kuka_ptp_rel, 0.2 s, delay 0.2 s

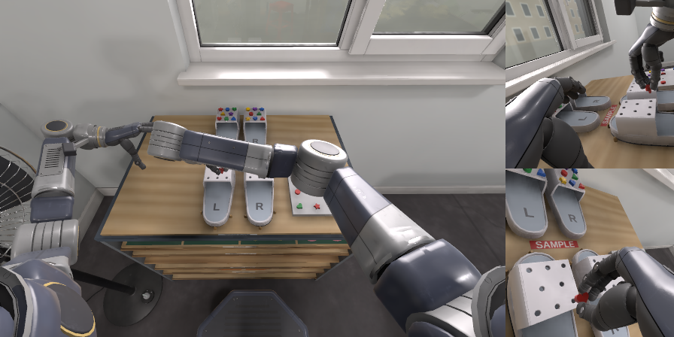R joints -20 75 -75 63 35 -115 114, 489 96 134, 0 -2 -100, 72 -69 1, 9, tips 15 34 125, 24 59 126, 6 56 125, -10 41 63, -21 39 57. L joints 49 58 -38 43 105 -99 -65, 543 298 156, -8 -65 -76, -52 68 -53, 96, tips 15 23 117, 21 -116 118, 4 -117 119, -12 -117 115, -28 -114 95. Torso joints 542. Base. Head 0 52. Camera 109 2 622, 61 0 -79, 0 -100 0

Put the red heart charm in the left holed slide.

R: PTP_REL {A1 -2.51, A2 -0.03, A3 0.23, A4 -3.83, A5 -0.44, A6 1.77, A7 -0.15}
R: GRIP(0.0)
L: PTP_REL {A1 -0.02, A2 0.02, A3 0.00, A4 -0.07, A5 0.01, A6 -0.01, A7 -0.04}
L: GRIP(95.6)
